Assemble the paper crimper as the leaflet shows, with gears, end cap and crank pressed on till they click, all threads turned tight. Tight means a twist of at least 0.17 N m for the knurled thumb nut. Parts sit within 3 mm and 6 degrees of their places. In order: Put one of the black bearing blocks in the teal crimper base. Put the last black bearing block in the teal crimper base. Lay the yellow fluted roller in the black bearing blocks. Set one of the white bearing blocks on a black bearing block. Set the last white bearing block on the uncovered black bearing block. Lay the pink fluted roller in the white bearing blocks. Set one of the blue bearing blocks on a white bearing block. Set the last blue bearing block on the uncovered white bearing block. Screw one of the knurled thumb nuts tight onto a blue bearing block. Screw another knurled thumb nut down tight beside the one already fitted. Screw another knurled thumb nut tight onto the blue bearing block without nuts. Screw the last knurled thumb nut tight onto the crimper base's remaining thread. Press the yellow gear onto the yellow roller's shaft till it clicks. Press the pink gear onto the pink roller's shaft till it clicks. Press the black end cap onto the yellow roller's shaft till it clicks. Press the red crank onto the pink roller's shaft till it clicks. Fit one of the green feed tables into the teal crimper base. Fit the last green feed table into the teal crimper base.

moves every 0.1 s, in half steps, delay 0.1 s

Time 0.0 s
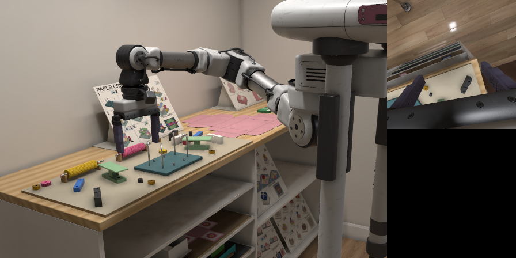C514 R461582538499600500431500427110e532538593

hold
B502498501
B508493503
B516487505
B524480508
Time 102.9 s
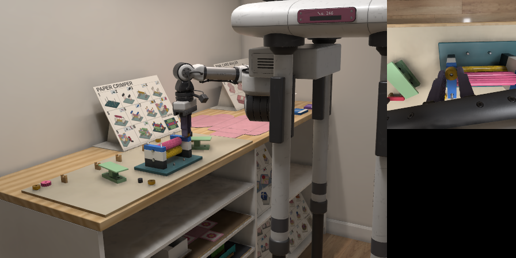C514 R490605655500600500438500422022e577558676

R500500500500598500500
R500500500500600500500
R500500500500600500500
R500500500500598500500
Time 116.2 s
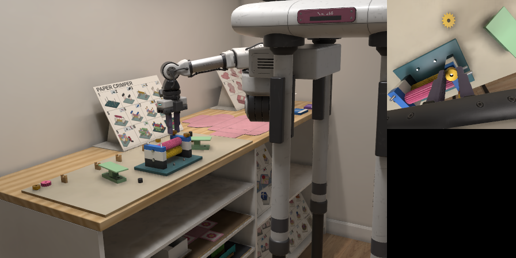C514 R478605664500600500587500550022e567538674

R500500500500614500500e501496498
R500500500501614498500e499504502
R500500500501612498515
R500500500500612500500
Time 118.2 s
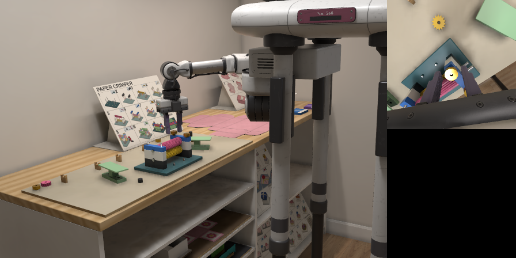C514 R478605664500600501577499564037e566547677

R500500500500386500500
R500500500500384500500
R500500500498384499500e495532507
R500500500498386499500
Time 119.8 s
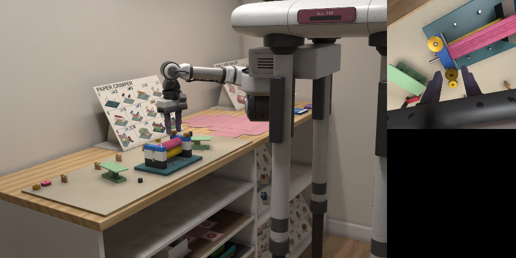C514 R478605663500600501444501417037e565561679

R500500500498394499500
R500500500500434500500
R500500500502474501500
hold
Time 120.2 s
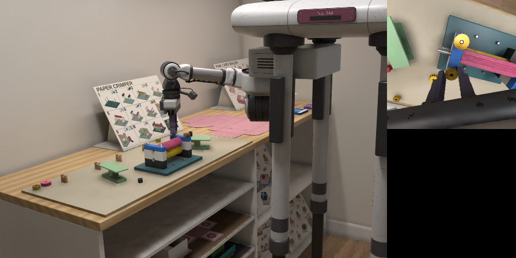C514 R478605664500600501492501400024e565563679

hold
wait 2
R500500500500548500500
R500500500500594500500e506450495
R500502500501612498500
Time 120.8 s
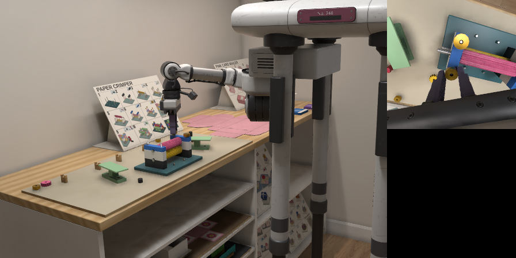C514 R478605664500600501469501405024e565559679

R500502500501612498500
R500502500500612500500
R500502500500612500500
R500502500500612500500
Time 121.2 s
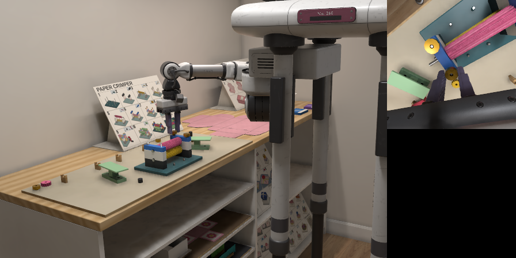C514 R478605663500600501409500459024e566553678

R500502500500614500500
R500502500501614498500
R500502500501612498500
R500502500500612500500e501484496
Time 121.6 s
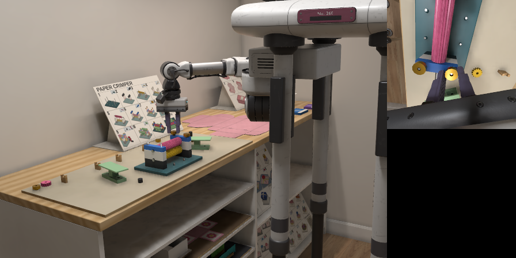C514 R478605663500600501409500540024e566547677

R500502500500612500500
R500502500500614500500
R500502500501614498500
R500502500501612498500
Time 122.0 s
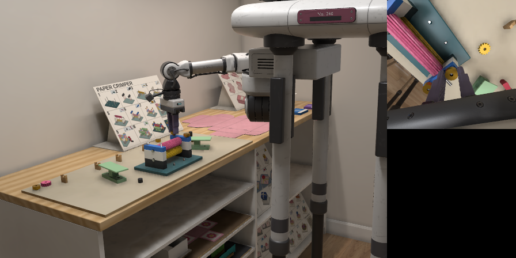C514 R478605664500600500469500595024e566542675

R500502500500612500500
R500502500502612501500e502480494
R500502500501612498500e500490497
R500502500501614498500e504512505
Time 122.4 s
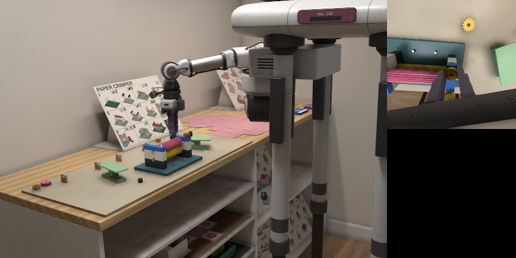C514 R478605664500600500558500581024e566537674

R501502498501614498500e500508503
R501502498500612500500e501496498
R500502500500612500500e502504501
R500502500501612498500e500498500
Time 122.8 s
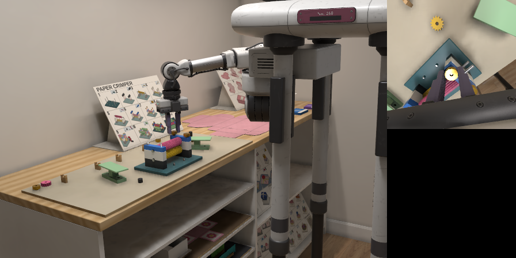C514 R478605664500600500598500521024e567538674

R500502500501612498500e499502502
R500502500501614498500e500506503
R500502500500610500513
R500502500500588500500
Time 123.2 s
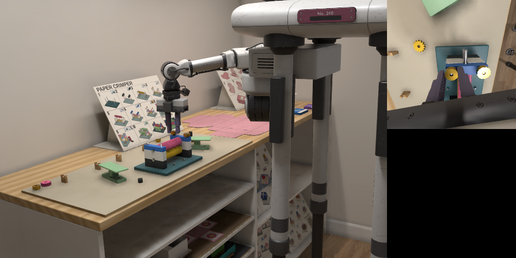C514 R478605664500600501581501442024e567538674

R500502500501564498500
R500502500500534500500
R500500500500512500500
hold
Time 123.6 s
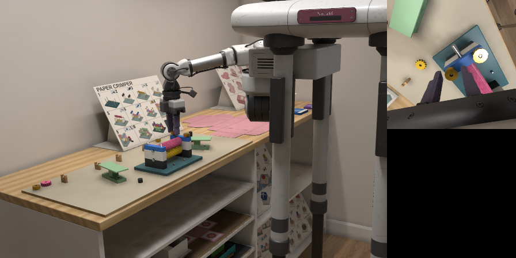C514 R478605664500600501553501415037e566535673

hold
hold
hold
R500500500500450500500
R500500500500402500500e504536512
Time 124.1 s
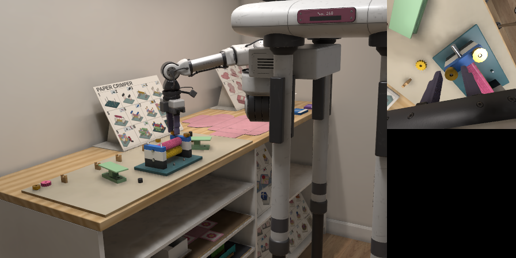C514 R478605664500600501556501417037e566536673

R500500500500384500500
R500500500500384500500
R500500500500384500500
R500500500500382500500
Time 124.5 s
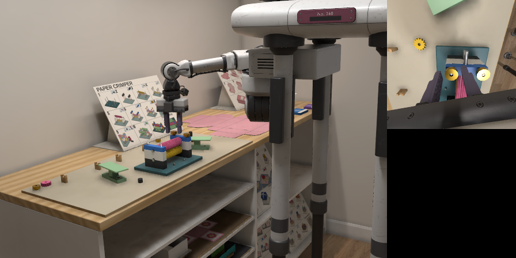C514 R478605663500600501600500498037e567544676

R500500500500382500500
R500502500498382499500
R500500500500384500500
R500500500500384500500e495530507
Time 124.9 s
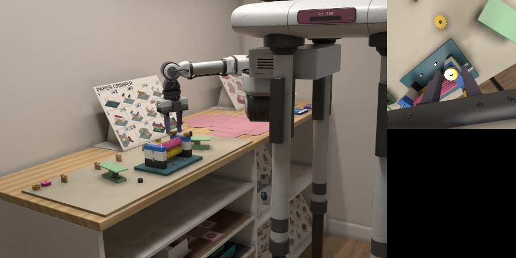C514 R478605664500600500566500575037e567549677

R500500500500382500500
R500500500500382500500
R500500500500384500500
R500500500498384499500
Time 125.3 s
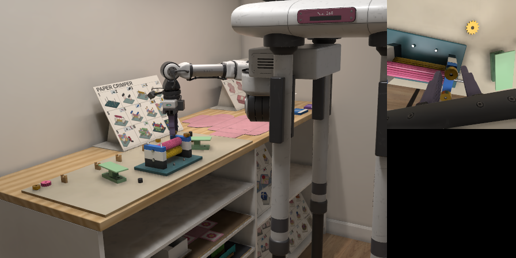C514 R478605664500600501496499600037e566555678

R500502500498382499500
R500500500500382500500
R500500500500384500500
R500500500500384500500
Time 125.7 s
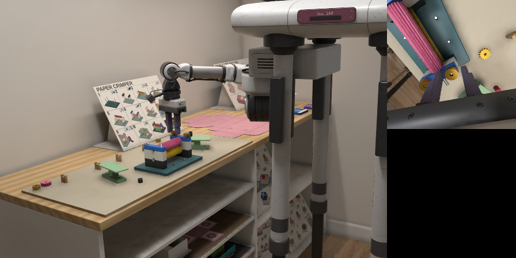C514 R478605664500600501415500553037e565559679

R500500500500382500500e501490498
R500500500498382499500
R500500500498384499500
R500500500500384500500
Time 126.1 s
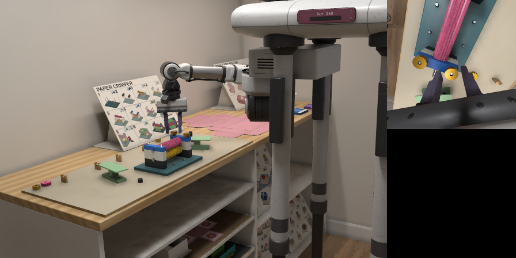C514 R478605664501600501405501469037e565559679

R500500500500382500500e502508501
R500500500500382500463e504482498
R500500500500384500500
R500500500498392499500
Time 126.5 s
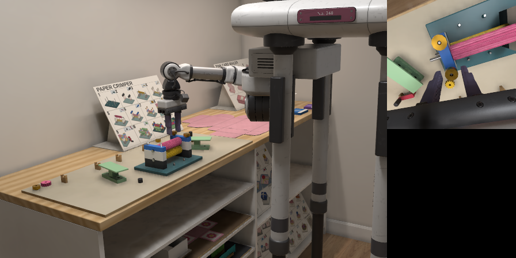C514 R478605664500600501453501412037e566559679

R500500500498430499500
R500502500500474500500
hold
hold
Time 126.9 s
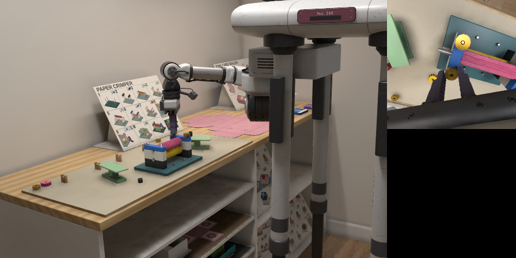C514 R478605664500600501493501400024e565560679

hold
hold
R500502500500546500500
R500502500500594500500
R500502500500612500500
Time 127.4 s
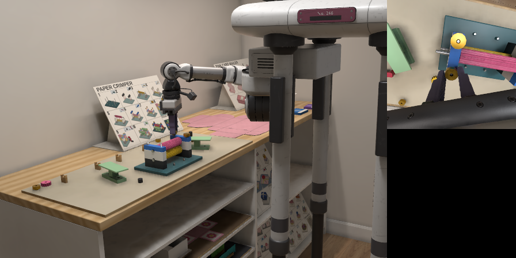C514 R478605664500600501451501413024e565559679

R500502500501612498500
R500502500501612498500
R500502500501614498500
R500502500501614498500
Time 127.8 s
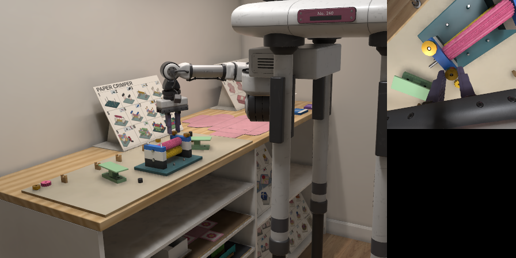C514 R478605663500600501402500478024e566554678

R502502501503612500500
R502502501503612500500
R500502500500612500500
R500502500500612500500
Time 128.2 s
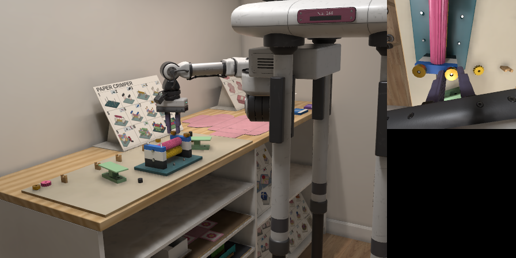C514 R478605663500600501418500557024e566548677

R500502500500614500500
R502502501500614500500
R502502501501612498500
R502502501501612498500
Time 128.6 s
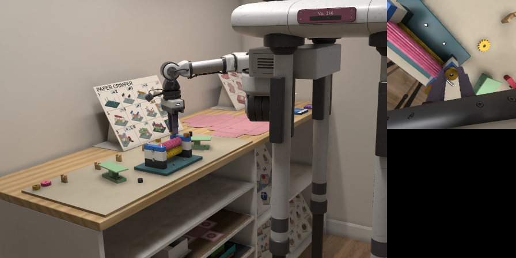C514 R478605664500600500478500597024e566542675

R502502501501614498500
R500502500501614498500e501492498
R502502501501612498500e502502501
R500502500501612498500
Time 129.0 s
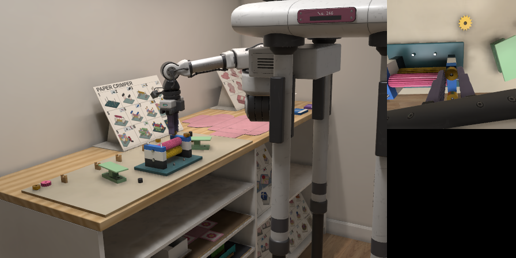C514 R478605664500600500566500575024e567539674

R500502500503612500500e500500500
R500502500503612500500
R500502500500612500500e501496498
R500502500500614500500e500508503
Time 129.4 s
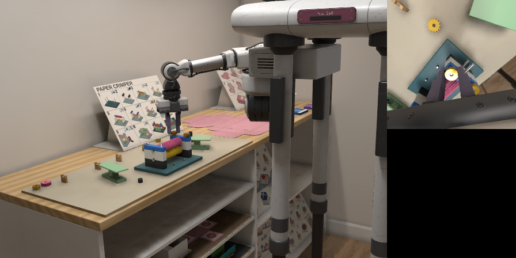C514 R478605664500600501599500512024e567538674

R500502500500614500500
R500502500500612500500e497502500
R500502500500608500513e499514504
R500502500500590500500
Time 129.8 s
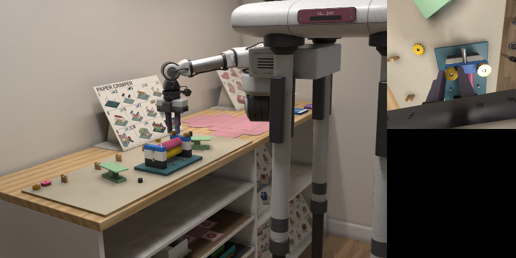C514 R478605664500600501576501435024e567539674

R500502500500566500500
R500500500500536500500
hold
R500500500500502500500
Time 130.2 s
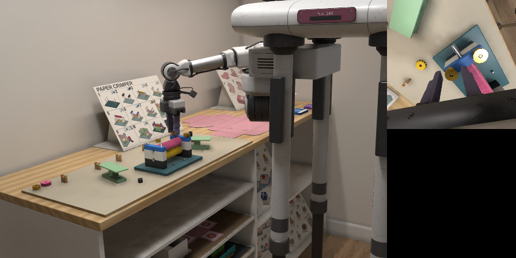C514 R478605664500600501552501415037e567537674

hold
hold
hold
R500500500500452500500
R500500500500402500500
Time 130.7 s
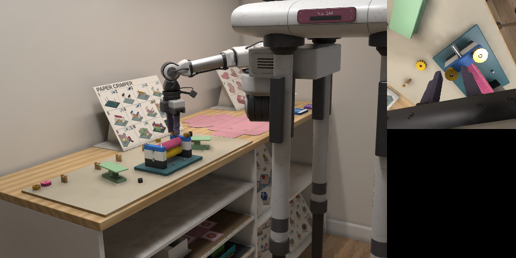C514 R478605664500600501563501422037e567538674

R500500500500384500500e499538512
R498498499500384500500
R500500500500382500500
R500500500500382500500
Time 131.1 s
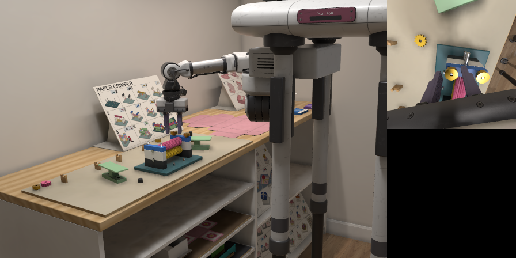C514 R478605664500600501600500498037e567545676

R500500500498382499500
R500500500500382500500
R500500500500382500500e495532507
R500500500500384500500
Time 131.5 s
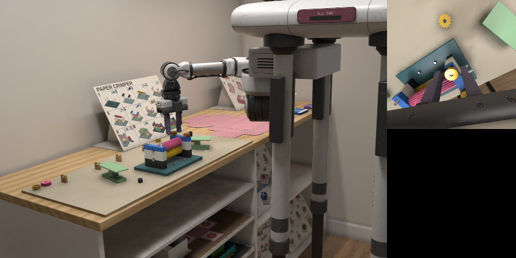C514 R478605663500600500557500582037e566551678

R500500500500384500500
R500500500500382500500
R500500500500382500500
R500502500498384499500
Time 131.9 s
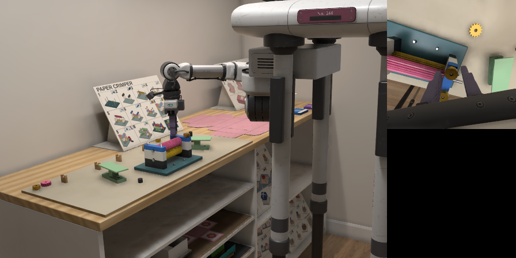C514 R478605664500600501474499597037e566556678

R500500500498384499500
R500500500500382500500
R500500500500382500500
R500500500500382500500e501488498
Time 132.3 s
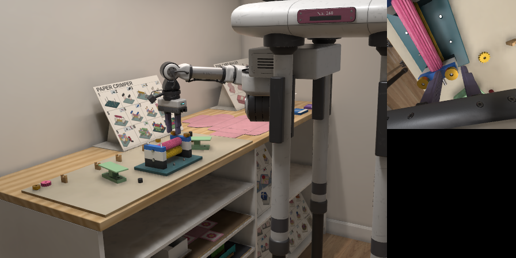C514 R478605663501600501415500552037e565560679

R500500500500384500500
R500500500500384500500
R500500500498382499500
R499500502498382499500
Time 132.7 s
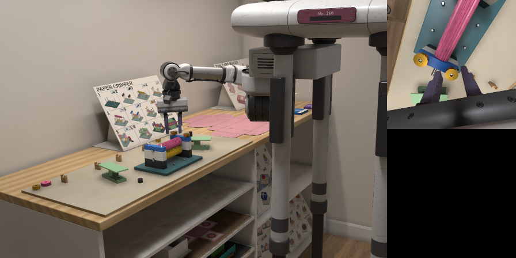C514 R478605664500600501405501468037e565560679

R500500500500382500500e504484498
R500500500500382500463
R500500500500384500500
R500500500498392499500
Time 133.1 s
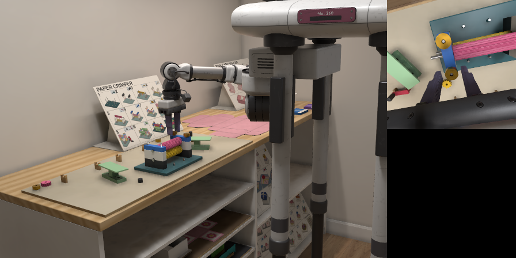C514 R478605664500600501463501407037e565560679

R500500500500430500500
R500500500500474500500
hold
hold
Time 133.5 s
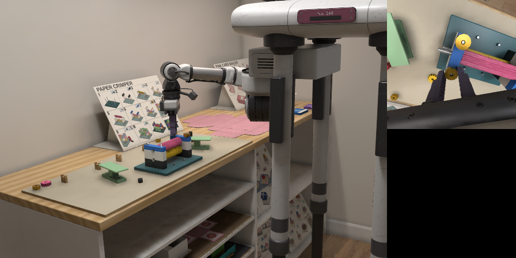C514 R478605664500600501493501400024e565561679

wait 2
R500500500500546500500
R500500500500594500500
R500500500500612500500
R500500500500612500500
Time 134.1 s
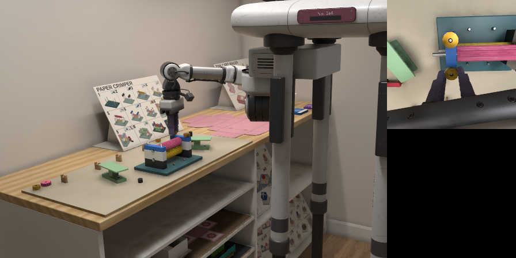C514 R478605664500600501443501418024e565558679

R500500500500612500500
R500500500501612498500
R500500500501612498500
R500500500500614500500
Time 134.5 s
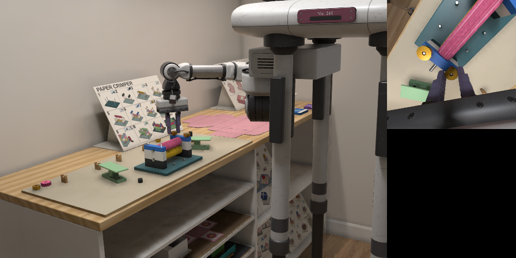C514 R478605664500600501401500487024e566554678

R500500500500614500500
R500500500501612498500
R500500500501612498500
R500502500500612500500
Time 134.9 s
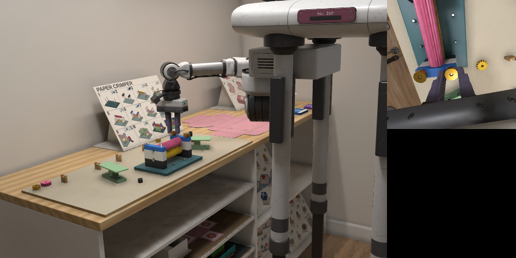C514 R478605664501600500424500565024e566548677

R500502500502612501500
R500502500501614498500
R500502500501614498500
R500502500502612501500
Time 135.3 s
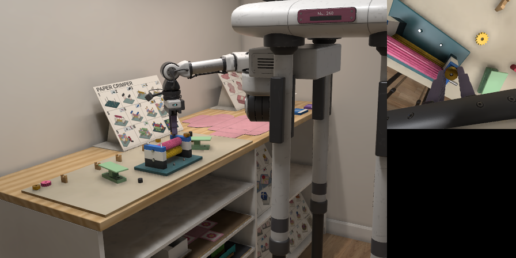C514 R478605664501600500498500600024e566542675

R500502500502612501500
R500502500501612498500e498496499
R500502500501614498500e499504502
R500502500501614498500
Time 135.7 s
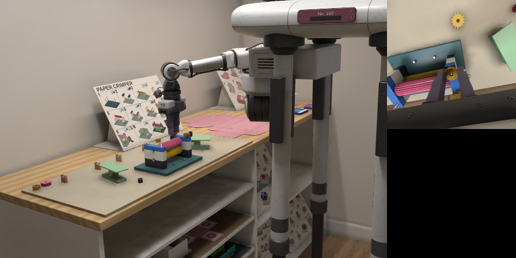C514 R478605663500600500573500568024e567539674

R500502500501612498500e502500501
R500502500501612498500e500506503
R500502500501612498500e498496499
R500502500501612498500e499504502
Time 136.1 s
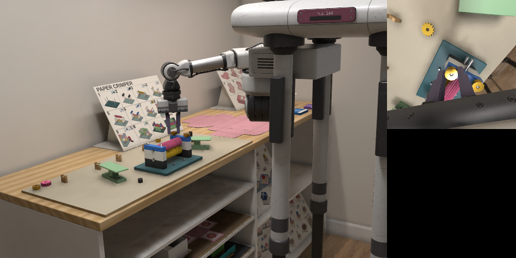C514 R478605663500600500600500492024e567538674

R500502500501614498500
R500502500500610500513e497480493
R500502500500590500500
R502502501500566500500
